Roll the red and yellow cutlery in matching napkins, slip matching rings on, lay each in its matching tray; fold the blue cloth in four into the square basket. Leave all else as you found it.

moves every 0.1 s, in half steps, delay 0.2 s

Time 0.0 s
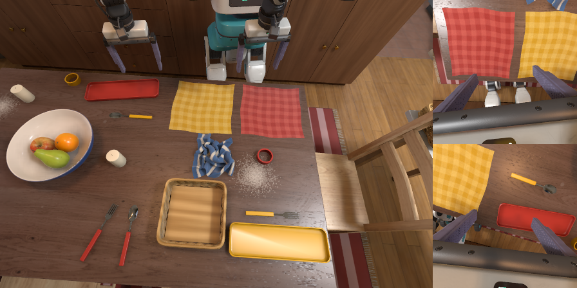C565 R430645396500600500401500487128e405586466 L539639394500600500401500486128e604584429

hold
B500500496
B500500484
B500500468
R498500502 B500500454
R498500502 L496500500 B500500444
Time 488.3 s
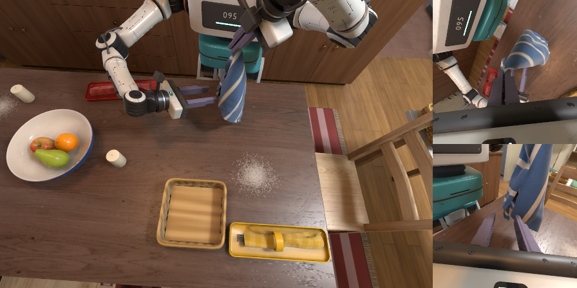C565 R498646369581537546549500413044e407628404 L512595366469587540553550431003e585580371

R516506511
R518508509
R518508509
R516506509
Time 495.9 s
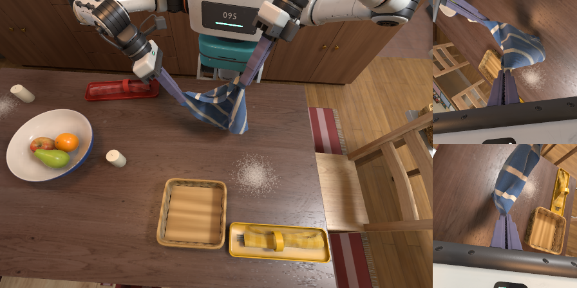C565 R475630349549585481511472405002e397600415 L520604344462584461558555560003e614575386

R485482481488512512500 L505512482498476500500e488484504
R483482481488512512500 L503510482498476500500e486486501
R485482481488510512500 L503510484498476500500
R485480481488512512500 L503510484498474502500
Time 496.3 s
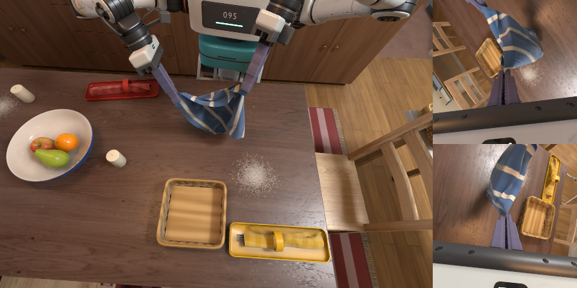C565 R472625344539587468505464407002e397596416 L521607340470583453546556569003e612572386

R485480481488512512500 L503510484498474502500
R485480481488512512500 L505512484500476500500
R483482481488512512500 L505512482500476500500
R483480481487510514500 L503512484498476500500
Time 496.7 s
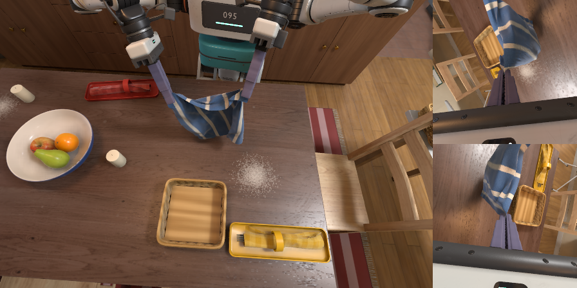C565 R468621340528586457501455411002e398592416 L522609337479582447531557576003e609570386

R485480481488510512500 L503510484498476500500
R485480483488512512500 L505510484498476502500
R485482483490512512500 L505510486498476502500
R487484485492510510500 L504508488498480500500e478488501
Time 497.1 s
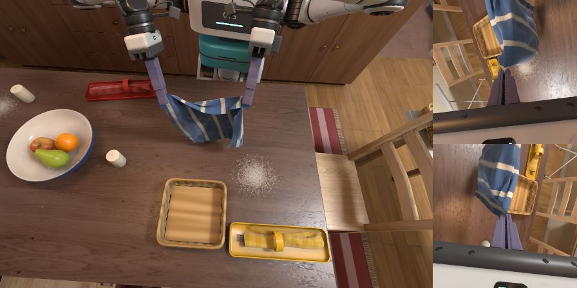C565 R464617336516584447498447415002e400589416 L522611333489581443516558580003e603568385

R490488490494506506500e506486502 L502506490498486500500
R494492494494504504500 L500504494500492500500
R498496498 L500502498500496500500
hold
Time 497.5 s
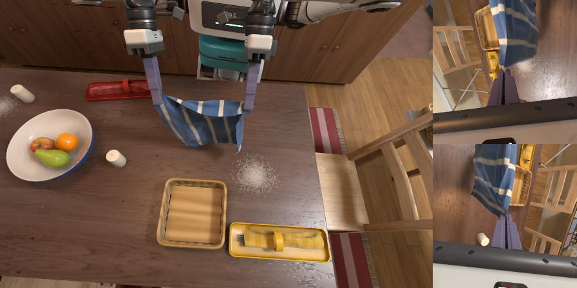C565 R462613333507581442496442419002e402585416 L523613331497581441504559581003e599566385

hold
hold
hold
hold
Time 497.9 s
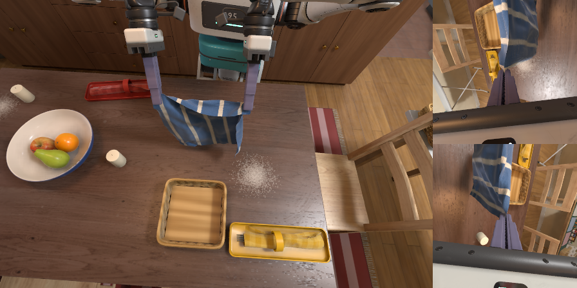C565 R462613333506580441496441419002e402585416 L523613330497581441504559581003e598566384

hold
hold
hold
hold
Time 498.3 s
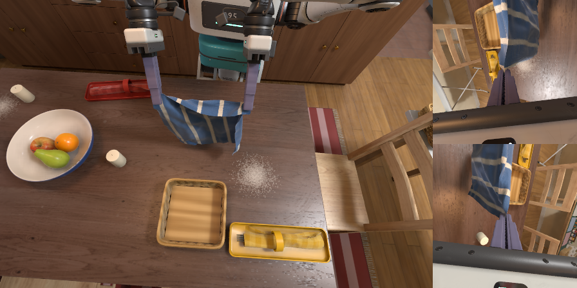C565 R462613333506580441496441419002e402585416 L523613330497581441504559581003e598566384

hold
hold
hold
R500500498502500500500 L502500500502500500500
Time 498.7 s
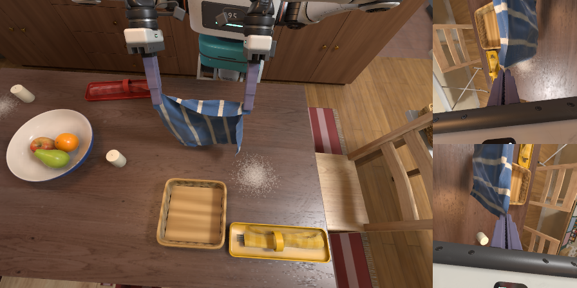C565 R462613333506580441496441419002e402585416 L523613330497581441504559581003e598566384

R498502498502500502500 L502500498
R496502496504502504500 L504502494504500500500
R494502492506504504500 L504504492506500500500
R494502490508504504500 L506504490508500500500
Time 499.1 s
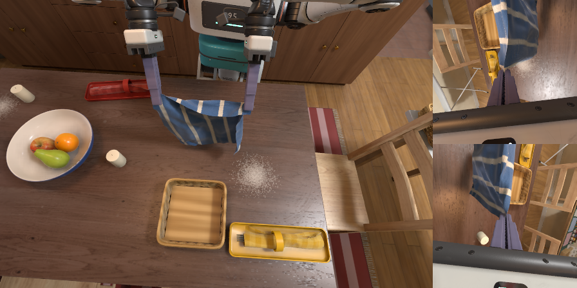C565 R461614333505581442497442419002e402585416 L523613330497581442504558581003e599566384

R492504490508504504500 L506504488508500498500
R492504492508504504500 L504502490508500498500
R492502492508504506500 L504502492508500500500
R494500494 L504502494
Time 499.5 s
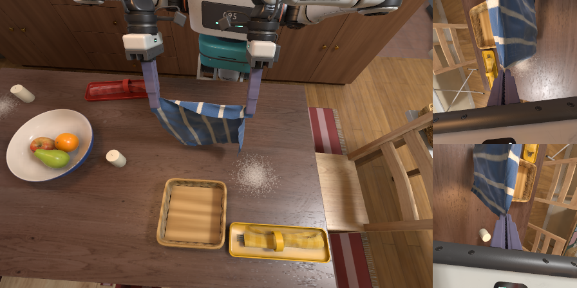C565 R460614331501585447496447415002e406583413 L525614328498585447504553585003e598567383

R496500496502502502500 L504502496502500500500
L502500498
hold
hold
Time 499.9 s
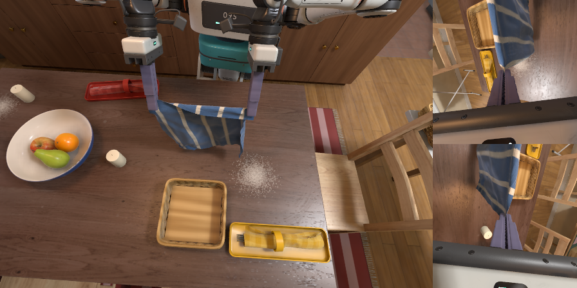C565 R459614330498587450496450414002e408582411 L525615327497587450504550586003e598568382

hold
hold
hold
hold
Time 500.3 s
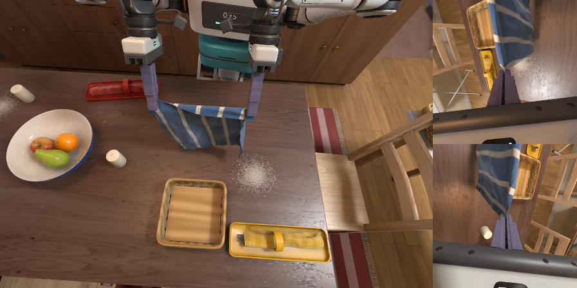C565 R459614330498587450496450414002e408582411 L525615327497587450504550586003e598568382

hold
hold
hold
hold
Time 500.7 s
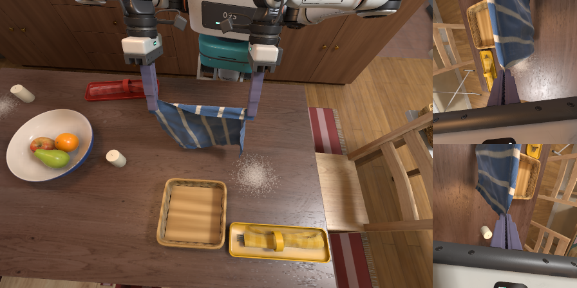C565 R459614330498587450496450414002e408582411 L525615327497587450504550586003e598568382

L500500500
hold
R500502500 L500502498
R500502498502500500500 L500504498504500500500
R498502496504500500500 L500508496508500498500
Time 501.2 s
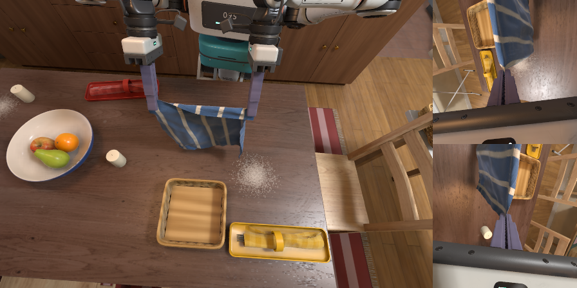C565 R459614330498587450496450414002e408582411 L525615327497586450504550586003e598568382

R498504494506500500500 L500512496510500498500
R500506494508500500500 L500516494510500500500
R500506494510500500500 L500518492512500500500
R500504492510500500500 L500518492514500499500
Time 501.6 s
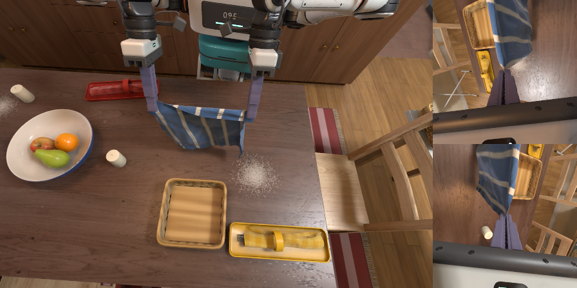C565 R459615329498588452496452412002e410582410 L525616326498589454504546589003e597569381

R498504492508500498500 L498518494514500499500
R498506494508500498500 L500518494512500498500
R500506494508500500500 L500516492512500500500
R500504492508500500500 L500518492514498501500
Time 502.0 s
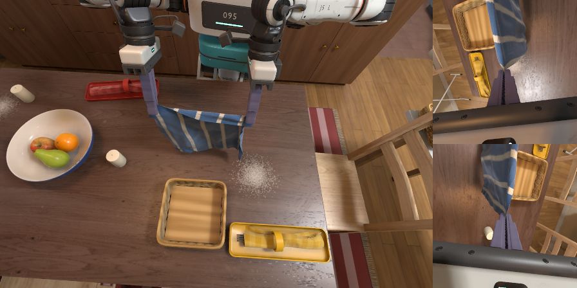C565 R459616327498591459496459409002e413582407 L525620324498593464504536593003e594572378

R498504492508500500500 L500518492514500499500e482504493
R498504494508500500500 L498514494510500498500e484504493
R500504494506500500500 L500512494508500498500e486508491
R500502496504500500500 L502510494506500500500e490506494
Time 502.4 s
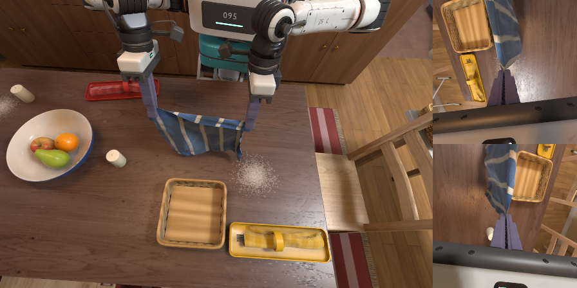C565 R459617325499594465496465406002e417582404 L525624323498597474504526596003e591574376

R498502498504500500500 L502506498504500500500
hold
L500500500
hold
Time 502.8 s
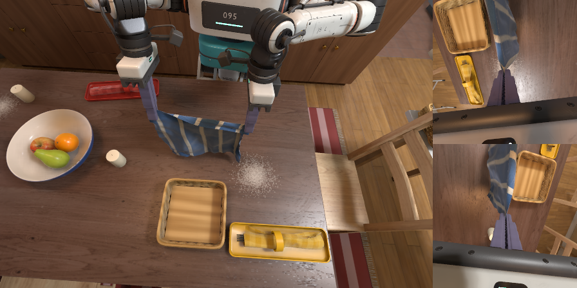C565 R459618325499595469496469405002e419582403 L525626322499598479504521598003e589575375

hold
hold
hold
hold
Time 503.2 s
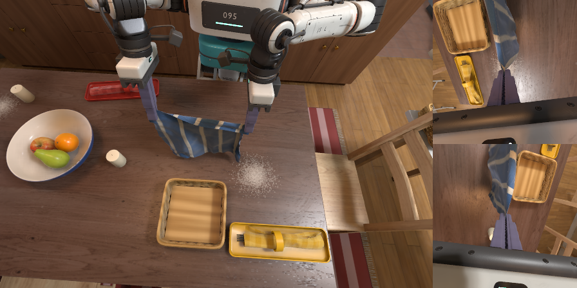C565 R459618325499595469496469405002e419582402 L525626322499598479505521598003e589575375

hold
hold
hold
hold
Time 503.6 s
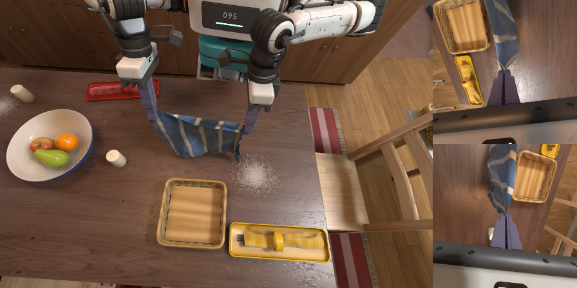C565 R459618325499595469496469405002e419582403 L525626322499598479505521598003e589575375

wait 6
R500502502 L500504502502500500500
R500506504504500500500 L500506506
R500512510506502500500 L502512510504500498500
R501516514508500500500 L501516514504500498500
R501520518510500500500 L501520518504500500500
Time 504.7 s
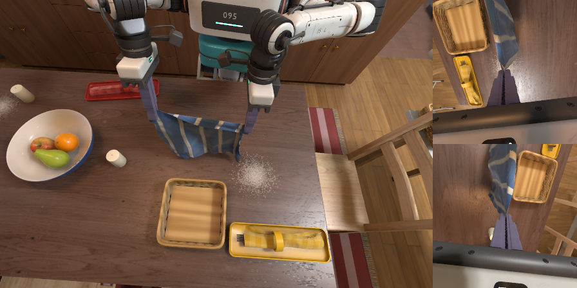C565 R459619325499595470496470405002e419582402 L525627322499598480505520598003e589576375

R501522522510500498500 L501520520506498500500
R501520524508500498500 L501520524506500500500
R499518524508500500500e490500508 L501520526504500500500
R501518526508500500500 L503518524504500500500
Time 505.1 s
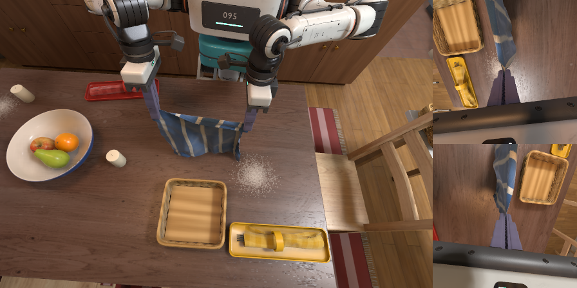C565 R459623329499597476496476403002e419584402 L525631326499599483504517598003e590577374

R501518524506500500500 L503518524506500498500
R499520524506500500500 L501520524506500498500
R499520524508500498500 L501520524506500500500
R501520524508500498500 L501520522
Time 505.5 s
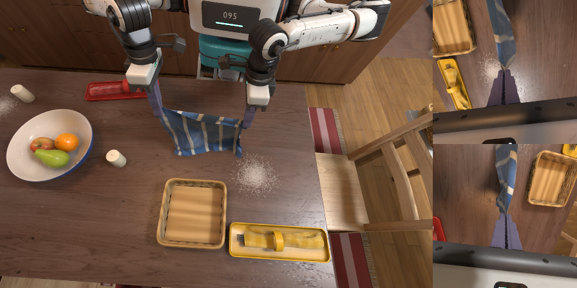C565 R459627334499598481496481402002e416585403 L526635332499599487504513599003e593578374

R501520522506500500500 L501522522504500500500
R501520522506500500500 L501522522506500498500
R501520522508500500500 L501520522506500498500e504502500
R501522522508500500500 L501522522504500500500e506500502
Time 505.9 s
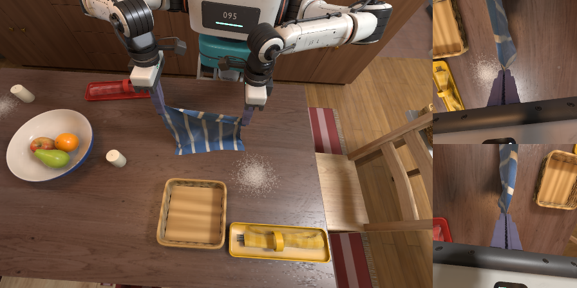C565 R459632340500599486496486401002e413587404 L526640337499599490504510599003e595580373

R501522522506500500500 L501520522504500500500
R499520522506500500500 L501520522506500500500
R501520522508500498500 L501522522
R501522522508500498500 L503522522504500500500
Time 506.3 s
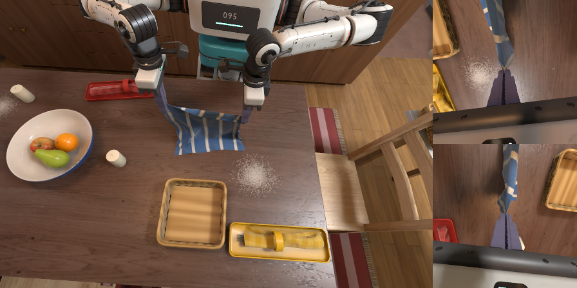C565 R460636345499600491496491401002e412589405 L526645342500600493504507600003e596581374

R501522522506500500500 L503522522506500498500
R501522522506500500500 L501522520
R501522522506500500500 L501522520504500500500
R501520520506500500500e492502506 L501520522
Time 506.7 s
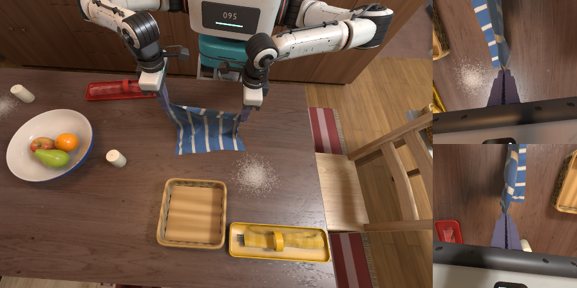C565 R460641349500600496496496400002e409591405 L526650347500600497504503600003e598583373

R499520520 L501520522502500500500
R499522522 L501522520
R499522520 L501522520502500500500
R501522518 L501522520
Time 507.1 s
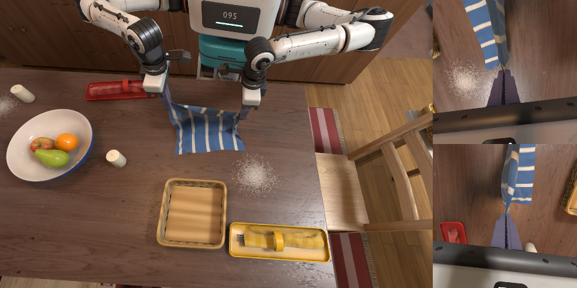C565 R460646354500600499496499400002e407593406 L527654351500600499504501600003e599584373

R501522520 L501522520
R501522520 L501522518
R501522518 L501522518
R499522514 L501522516e500500500
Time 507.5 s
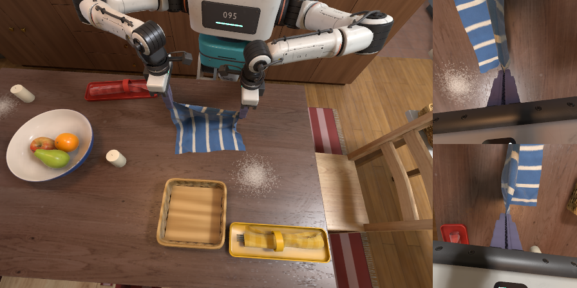C565 R460651359500600499496499400002e405595408 L527659356500600500504500600003e600586372

R500520512 L500520512
R500514508 L500514508
R500508504 L500508504
R500504502
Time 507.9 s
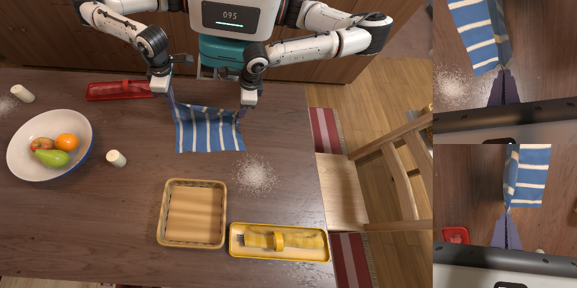C565 R460656362500600499496499400002e403597410 L527664359500600500504500600003e600587372

hold
hold
hold
R500502498502500500500 L502502500
R500504496502498500500 L502504498500498500500
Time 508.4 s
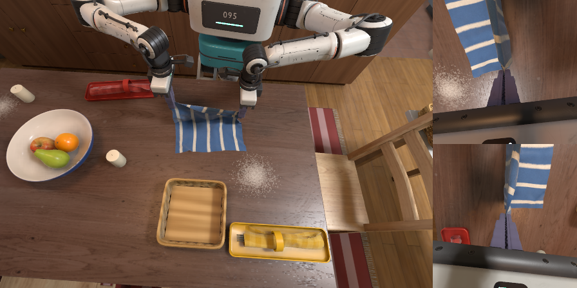C565 R460657363500600499496499400002e402598410 L527665360500600500504500600003e600587372

R502508492504496500500 L502508496500496500500
R503512486504494500500 L502510496500494500500
R503514484504492500500 L502512494500492498500
R503514482504492500500 L504514494500492498500
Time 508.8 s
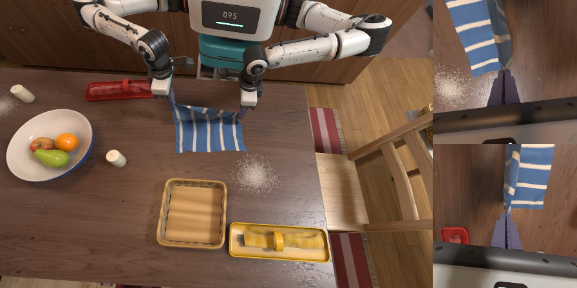C565 R461658362500600501497501400002e403598409 L527666359500600500503500600003e601588372

R503514482504494500500 L504514494500494500500
R505516482504494500500 L502512492500494502500
R503514482504494500500 L502512492500494500500
R503514482506496500500 L502512492500496500500
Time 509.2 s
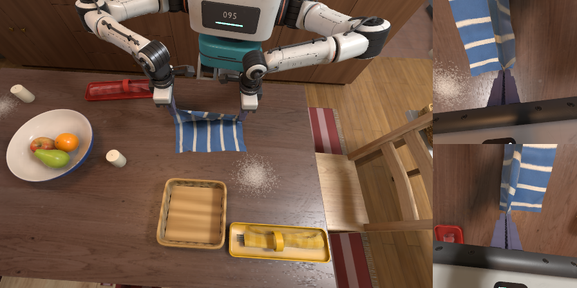C565 R461661358500600505503505400002e406600405 L528669358500600500497500600003e601589371

R501514480506498500500 L502512492
R503514480 L502512490
R503514480502500500500 L502510490
R503514480504500500500 L500510490500500500495
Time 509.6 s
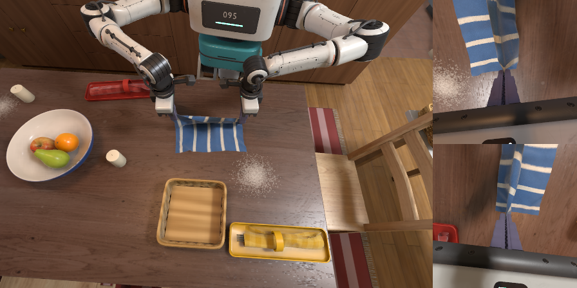C565 R462664354500600509506509401002e410602401 L528672356500600500494500600003e601591371

R501514480504500500500 L500512490
R501514482504500500500e521502485 L502512492
R503514482504500500500e521500487 L502510492
R503514482504500500500 L502510490
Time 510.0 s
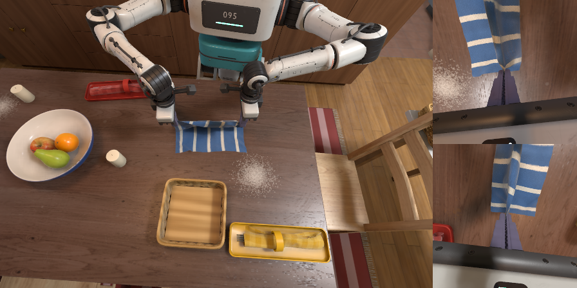C565 R462667349500599512506512401002e414604398 L529674354500600500494500600002e601592370

R503516482504500500500 L500510490
R503516482504500502500 L500510492
R503518484504500502500 L502510492
R501518484504500500500 L502510492
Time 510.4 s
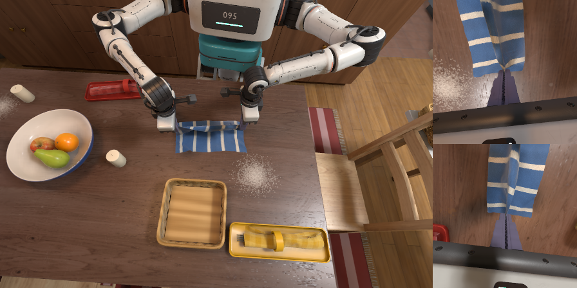C565 R463671345500599516506516401002e419605395 L529677352500600500494500600002e600594370

R501518484504500500500 L502510492
R503518484504500500500 L502510492
R503520486504500500500 L502510492e496498500
R501520486504500500500 L500510494
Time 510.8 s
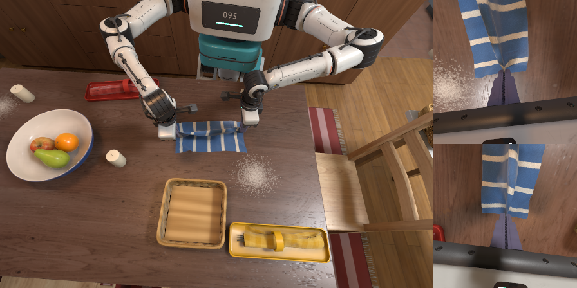C565 R463675342499598519506519402002e424607392 L529679350500600500494500600002e600595369

R499520486504500500500 L500508494
R500520488504500502500 L500510494
R500520490504500502500 L500508494
R500516490 L500508496
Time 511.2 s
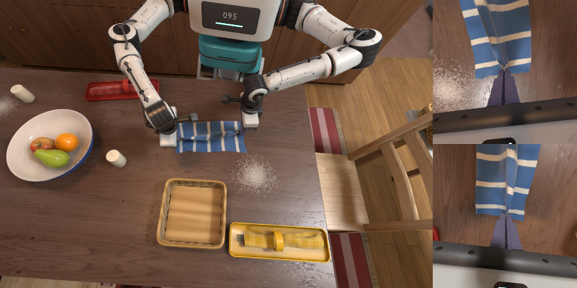C565 R464679338499597523506523403002e429611390 L529681349500600500494500600002e600596369

R500512494502500500500 L500506498
R500508496 L502504498
hold
hold
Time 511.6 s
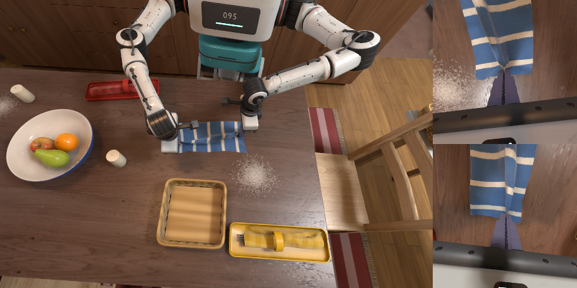C565 R464683337498597525505525403002e434613388 L529683348500600500494500600002e599597369

hold
hold
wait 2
R498502500498500500500 L500502500
R498504498494500500500 L500504500
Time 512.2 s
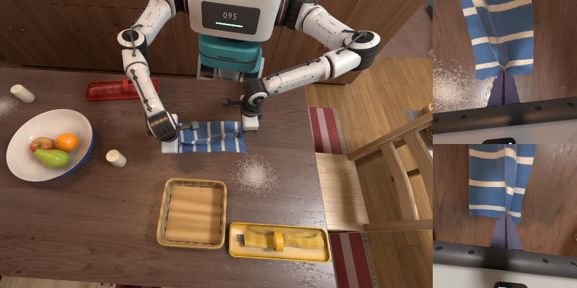C565 R464683336498597525506525403002e435613388 L530683348500600500494500600002e599597369

R500506498490500500500 L500506502
R500508498488500500500 L500508502
R500508498488500500500 L500510500
R498508498488500500500 L500510500
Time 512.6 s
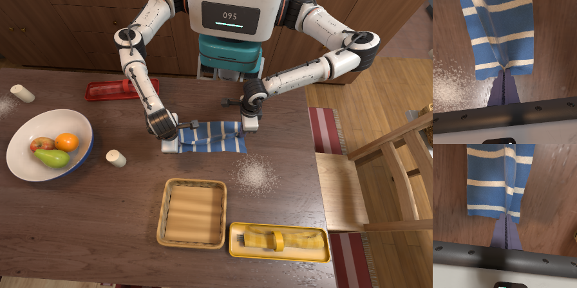C565 R464684336499598521505521402002e431613389 L530684348500600500494500600002e599597369

R500508498486500499500e469490515 L500510500
R500510498486500499500 L500508498
R500508498488500500500 L500508498
R500508498488500498500 L500506496
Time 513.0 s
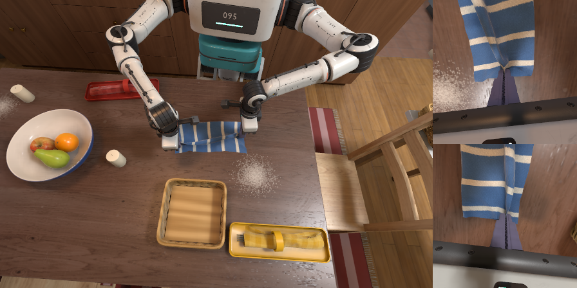C565 R464686336499599511506511401002e425612392 L530686348500600500494500600002e599598368

R500506498490498498500 L502506496
R500506498494500500500
R500504498496500500510 L502506498500500500510
R498502498498500500506 L500506498500500500506
